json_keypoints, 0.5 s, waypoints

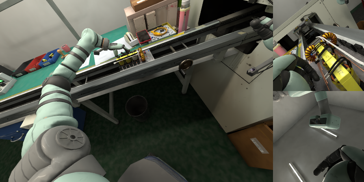R 606 -6 959, 11 88 47, -84 -17 52, 9, tips 13 24 104, 13 55 105, 6 36 62. L 598 456 788, 2 -25 -97, -71 67 -19, 11, tips 14 -23 90, 15 -56 92, 5 -36 63. Camera 290 56 1101, 35 50 -79, 55 -79 -27
{"right": {"points": [592.4, -111.6, 902.7, 618.2, -4.1, 951.4, 594.1, -8.9, 966.4], "thumb": [12.6, 24.3, 104.2], "index": [13.0, 55.1, 105.3], "middle": [5.7, 36.4, 61.7]}, "left": {"points": [596.1, 486.4, 904.2, 587.3, 466.7, 785.1, 609.5, 445.7, 791.0], "thumb": [14.1, -22.6, 90.3], "index": [14.8, -56.2, 91.8], "middle": [5.0, -36.5, 62.7]}}

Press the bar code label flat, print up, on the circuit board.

{"right": {"points": [592.2, -111.8, 902.7, 618.2, -4.2, 951.3, 593.7, -9.1, 966.6], "thumb": [12.7, 25.0, 104.2], "index": [12.6, 55.6, 104.5], "middle": [5.6, 36.4, 61.9]}, "left": {"points": [578.2, 461.6, 901.3, 591.1, 463.0, 781.0, 612.2, 441.0, 787.0], "thumb": [14.0, -21.8, 90.5], "index": [14.8, -56.1, 91.7], "middle": [5.0, -36.5, 62.8]}}
